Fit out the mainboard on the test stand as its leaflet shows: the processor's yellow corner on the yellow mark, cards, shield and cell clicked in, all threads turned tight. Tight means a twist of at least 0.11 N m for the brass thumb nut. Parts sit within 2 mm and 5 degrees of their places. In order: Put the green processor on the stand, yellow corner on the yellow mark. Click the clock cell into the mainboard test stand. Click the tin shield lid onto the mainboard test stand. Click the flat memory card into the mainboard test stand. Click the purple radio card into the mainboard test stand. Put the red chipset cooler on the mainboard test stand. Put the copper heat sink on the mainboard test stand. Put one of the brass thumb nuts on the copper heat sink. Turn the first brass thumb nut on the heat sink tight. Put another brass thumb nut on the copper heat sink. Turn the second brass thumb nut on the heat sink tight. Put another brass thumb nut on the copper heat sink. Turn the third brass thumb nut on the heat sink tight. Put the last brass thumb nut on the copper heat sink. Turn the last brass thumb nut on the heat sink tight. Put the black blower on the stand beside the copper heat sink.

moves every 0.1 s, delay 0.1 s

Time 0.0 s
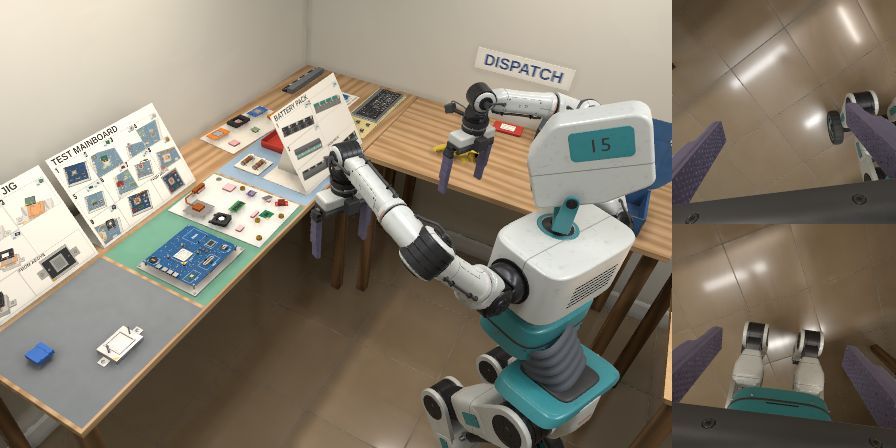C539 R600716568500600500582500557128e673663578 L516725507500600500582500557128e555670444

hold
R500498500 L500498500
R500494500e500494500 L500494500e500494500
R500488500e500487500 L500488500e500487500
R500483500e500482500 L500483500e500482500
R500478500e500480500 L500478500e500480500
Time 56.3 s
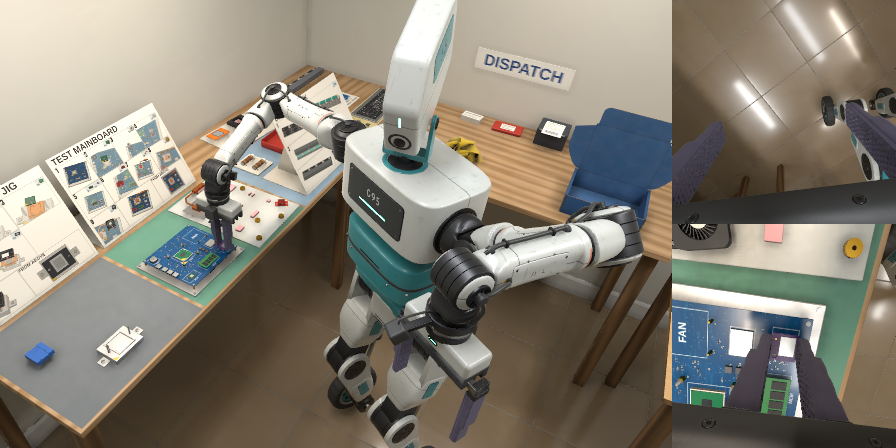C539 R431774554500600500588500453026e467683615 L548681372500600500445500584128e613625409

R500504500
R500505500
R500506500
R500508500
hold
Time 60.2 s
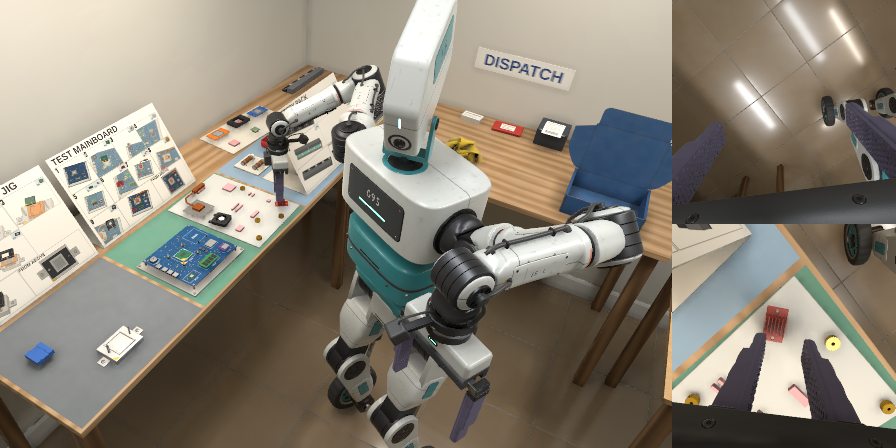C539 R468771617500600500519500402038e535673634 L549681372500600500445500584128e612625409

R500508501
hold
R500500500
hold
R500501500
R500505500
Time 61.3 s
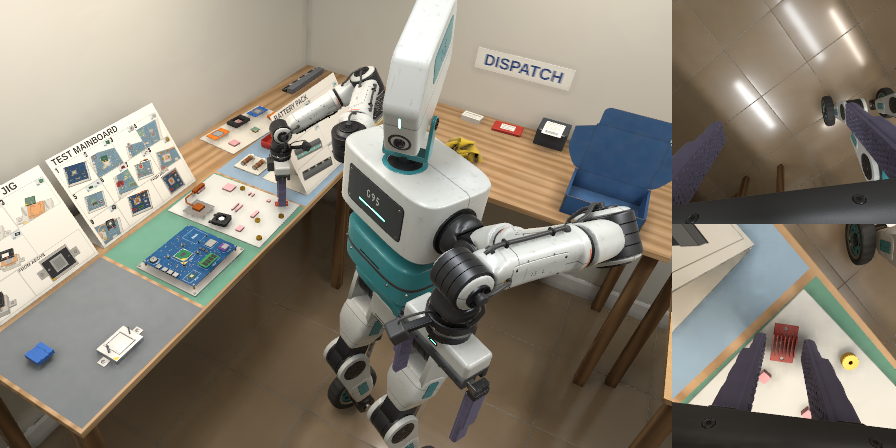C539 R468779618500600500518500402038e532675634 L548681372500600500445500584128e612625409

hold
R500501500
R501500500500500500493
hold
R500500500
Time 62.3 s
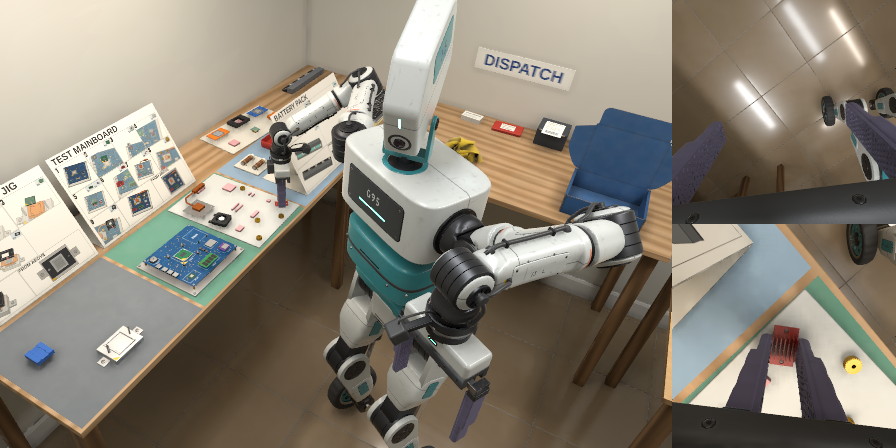C539 R468780618500600500518500402026e531675635 L548681372500600500445500584128e612625409

R500500500500500500493
R500500500
hold
hold
R500490500
R499479498
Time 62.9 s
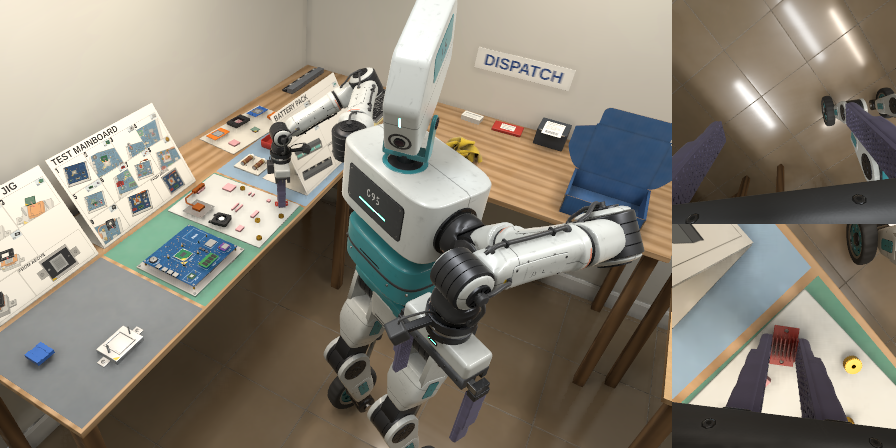C539 R468778618500600500518500402026e532675634 L548681372500600500445500584128e613625409

R495471490500498500500e503493499
R490470480500495500500e495497500
R484481468500491499500e476501502
R478495458500488499500e459504503
R475501454500488500500e453508501
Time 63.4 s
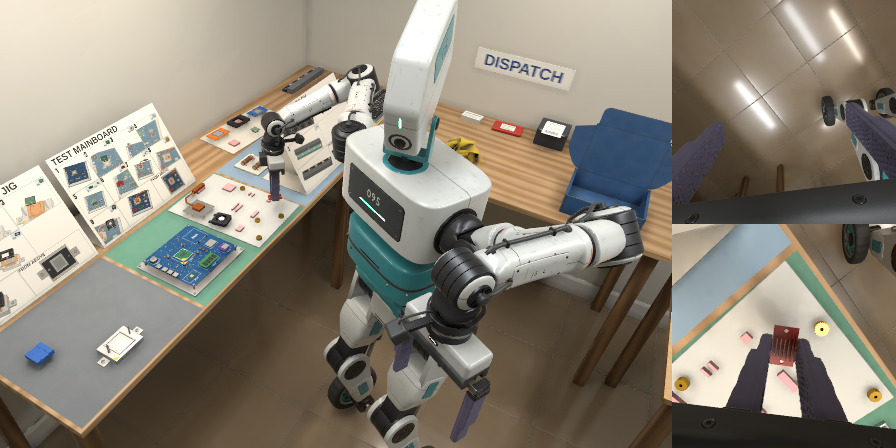C539 R461767605500600500530500405026e524674635 L549681372500600500445500584128e613625409

R475500453500488501500e451509497
R475499453500487500500e449509494
R475500453499487500500
R476501453499488500500
R476500454499488501500
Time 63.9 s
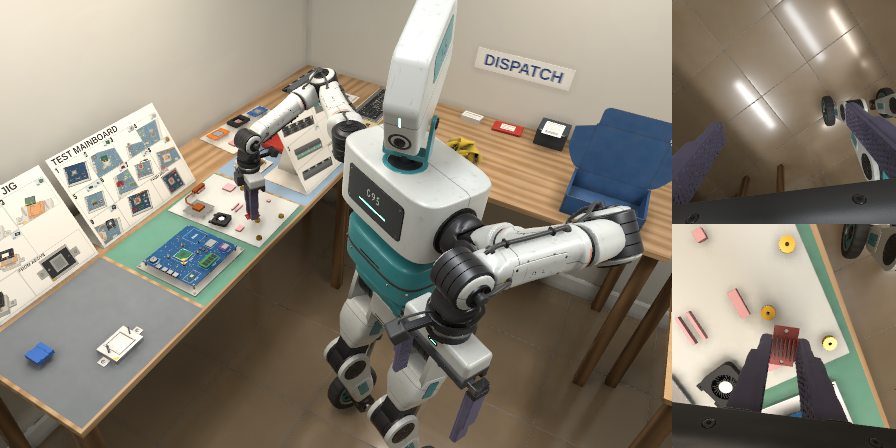C539 R446767579501600500552500415026e495678632 L548681372500600500445500584128e613625409

R476499454499488501500
R476500454500488500500
R475500453500487500500
R475500453499487501500
R476500454499488501500
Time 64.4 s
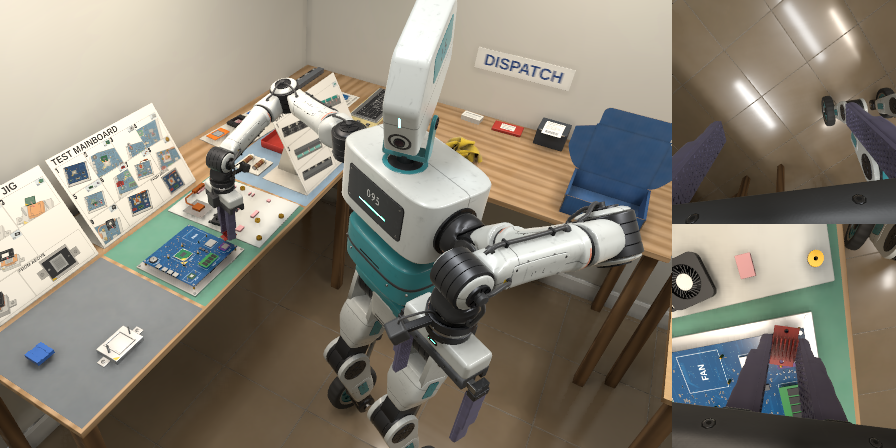C539 R431767554500600500571500430026e468682617 L548681372500600500445500584128e613625409

R476500454500488501500
R475499454500487501500e468500459
R475500454499488501500
R476502456499489501500
R480506461500489500500
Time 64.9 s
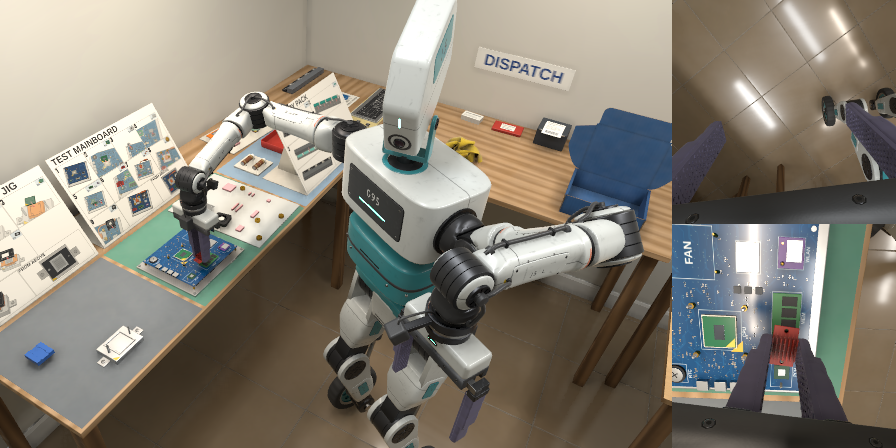C539 R416768529500600500585500448026e451683594 L548681372500600500445500584128e613625409

R488510476500493501500
R496512492
R500508501
hold
hold
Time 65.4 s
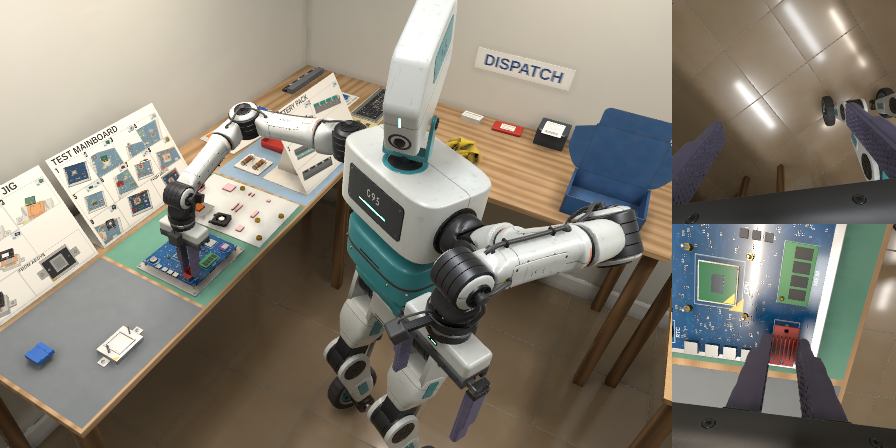C539 R413772523499600500588500453026e448685588 L548681372500600500445500584128e613625409

hold
R500502500
R500505500
R500505500500500499500
R500504500
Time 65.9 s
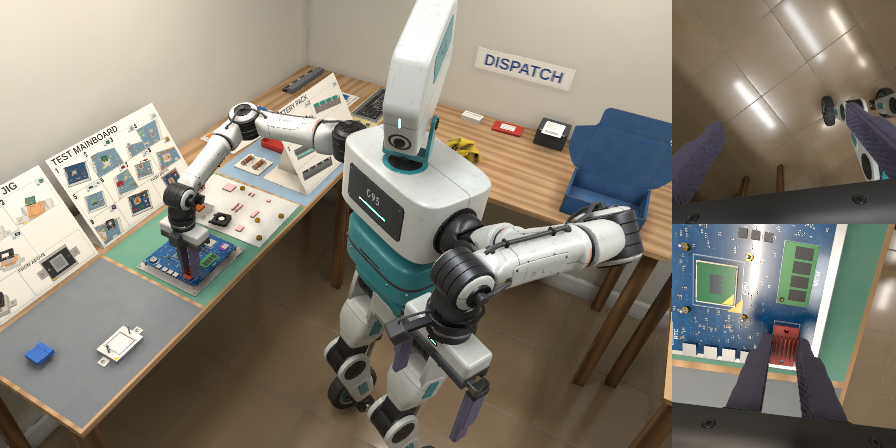C539 R413773523500600500588500453026e448686587 L548681372500600500445500584128e613625409

R500504500
R500504500
R500504500
R500504500
hold
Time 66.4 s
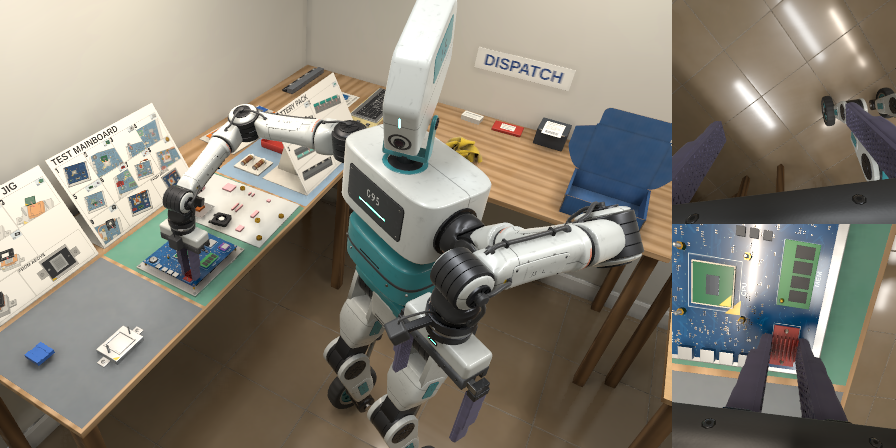C539 R413775523500600500588500453026e447687587 L549681372500600500445500584128e612625409

hold
hold
R500502501500500500510
R500502501500500500507
hold
hold
R500502500
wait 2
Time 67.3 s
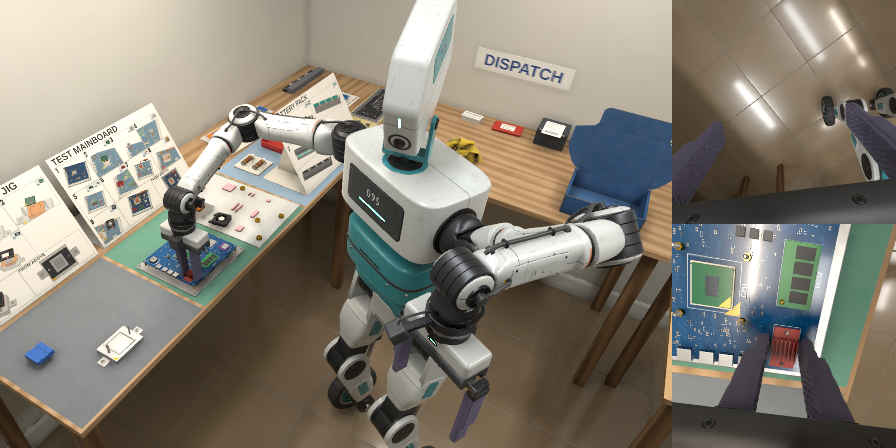C539 R413776523500600500588500453033e447687587 L548681372500600500445500584128e613625409

hold
R500493500
R500486503500502500510
R497482516500509500500
R494482531500517500500
R491488544500524500500
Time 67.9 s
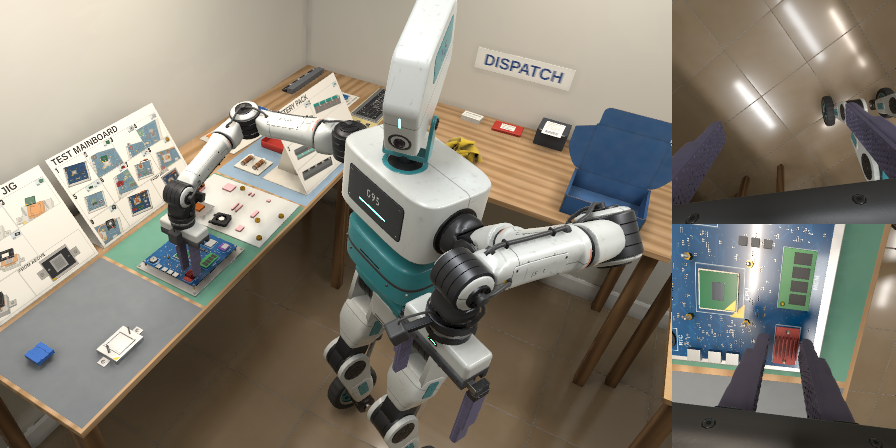C539 R412770528500600500583500445033e450684593 L548681371500600500445500584128e612625409

R490496551500528500500
R490501553500530500500
R490501553501530500500
R490500553501530499500
R490500553500530499500
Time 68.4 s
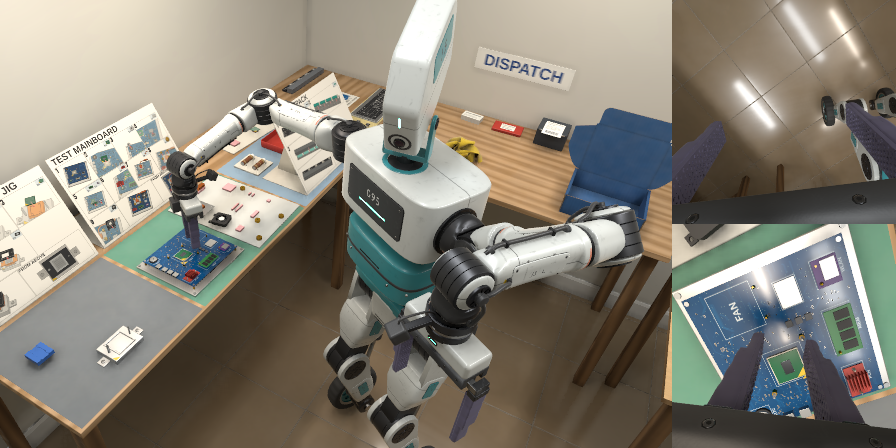C539 R408768557500600500542500409043e461683610 L548681372500600500445500584128e613625409

R490500553500529500500
R489500554501529501500
R489500553501530500500
R490501552500529500500
R490503551501528500500
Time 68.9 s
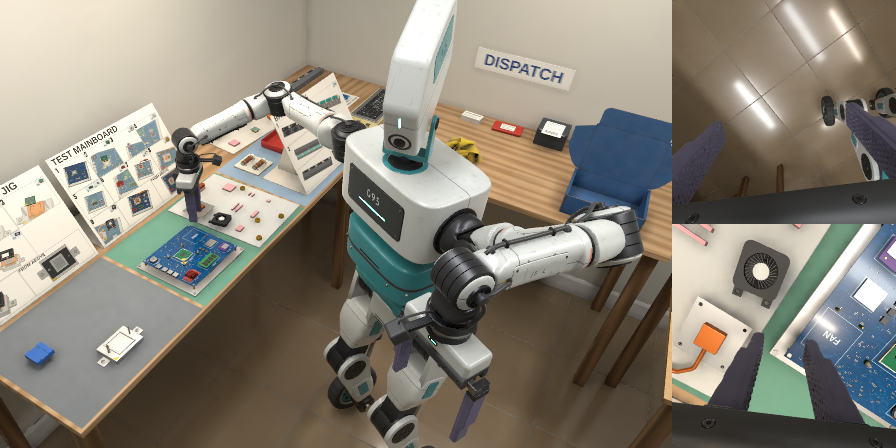C539 R404768586500600500486500401043e470682618 L548681372500600500445500584128e613625409

R491506546501525500500
R494511529501516500500
R498513512501507501500
R500508502
R500502500
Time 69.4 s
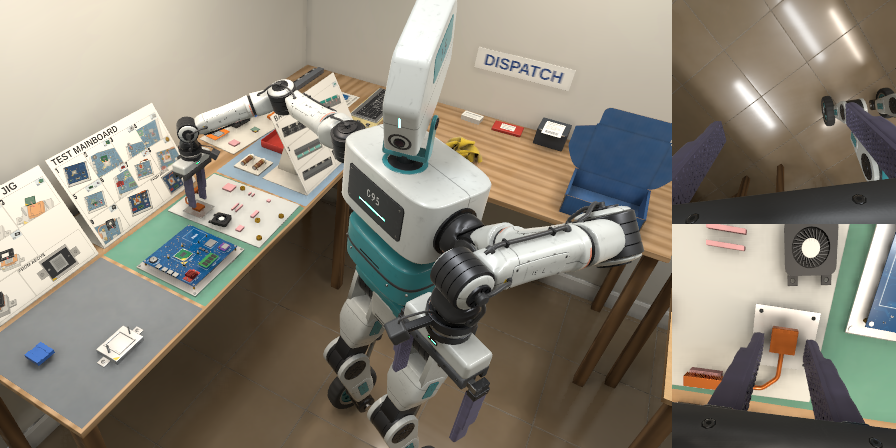C539 R401773603500600500455500411043e471682619 L548681372500600500445500584128e613625409

hold
hold
R499504500
R499507500
R500509500
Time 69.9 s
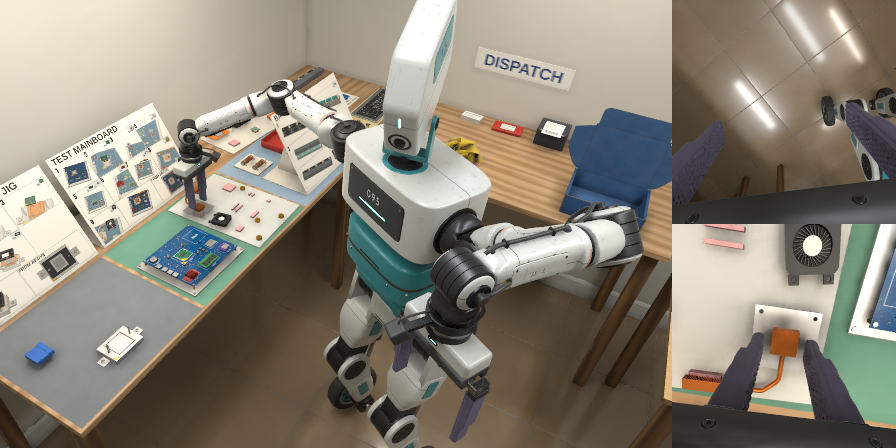C539 R401774603500600501455500410043e471682619 L548681372500600500445500584128e613625409

R500508500
R500507500
R499506500
hold
R500501500
